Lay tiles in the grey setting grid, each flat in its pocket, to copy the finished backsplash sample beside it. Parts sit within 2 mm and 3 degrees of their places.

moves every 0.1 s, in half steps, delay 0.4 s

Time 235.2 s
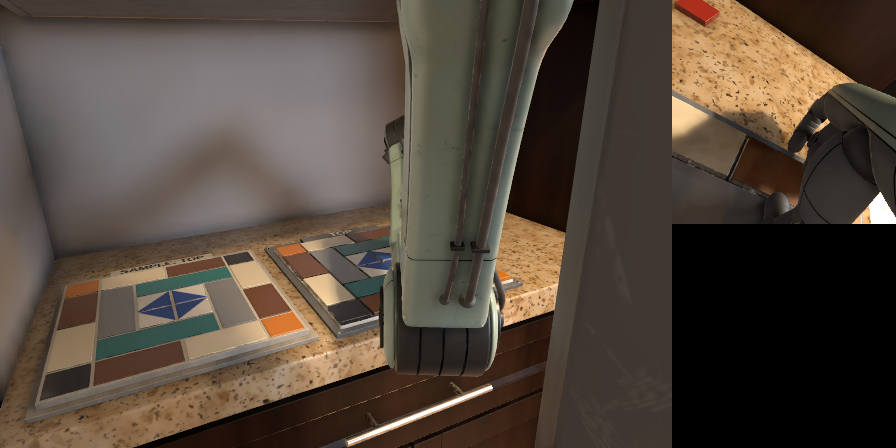C520 R552586438496600505595502532031t521522630i521591632m508552587r487549577e520559341

R509468473507502495500r500500501
R513456464509500491500t498497506i499503506
R518444453511502487500t496493511i498507511
R519436447511502486500t498491514i499509515
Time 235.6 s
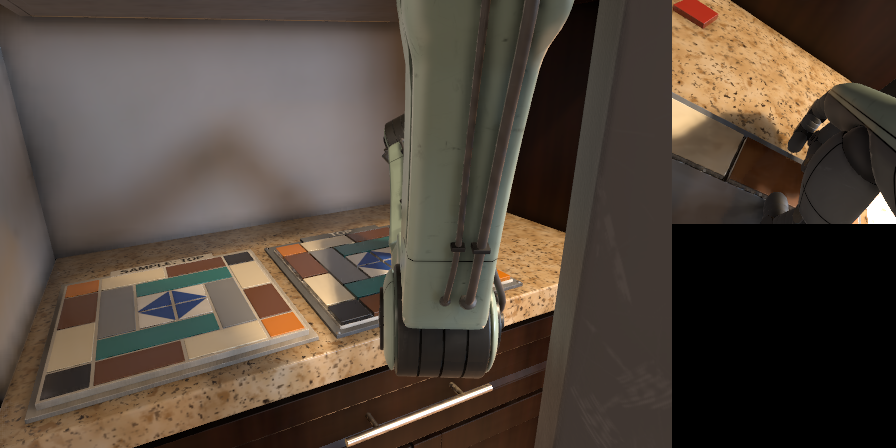C520 R553584436498600506595500532031t522522631i521591632m508552588r487548579e520559338

R520432445511502486500t502490511i499509511m500500501
R521432443511504486500t503490507i500509506
R520436445511504486500t501491503i500508502
R517444452511502487500
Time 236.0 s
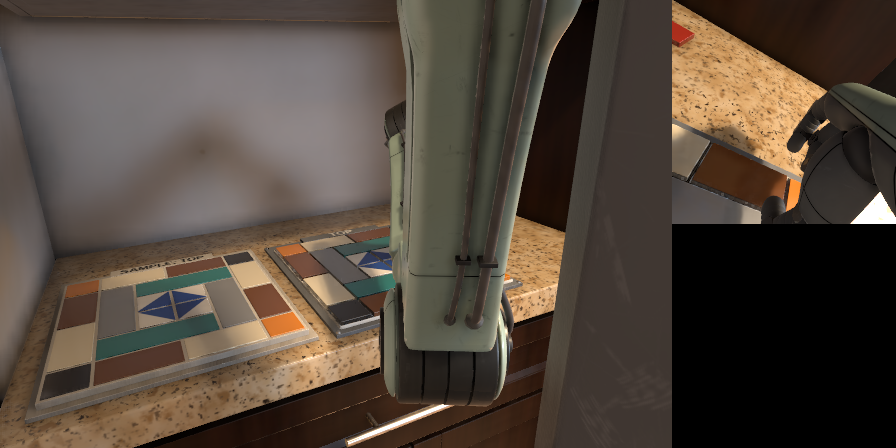C520 R556573428505599514595490530039t519516640i520597641m508552589r487548580e519561329

R514454462507502490500t499496500
R511466472504502491500t499498499i500501500
R507478481504502493500
R504488491t499500500
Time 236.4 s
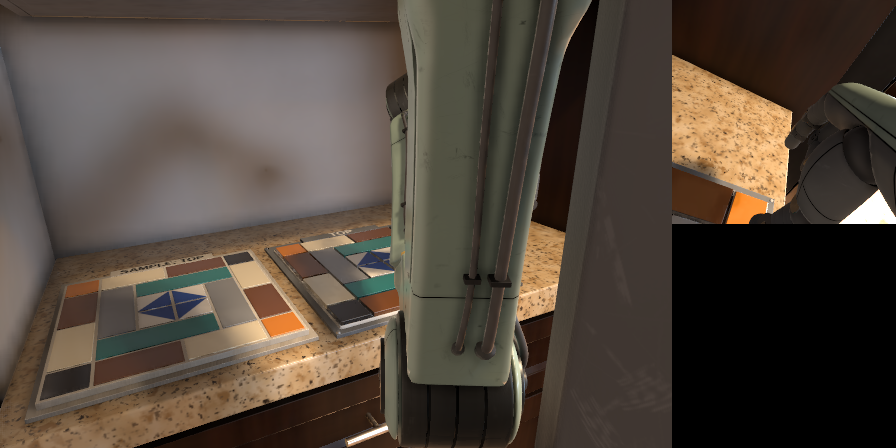C520 R561558416516596524594478527057t521504649i519609650m508552590r487548580e518562320

R502496496
R500498500500500500500
R500500500
hold
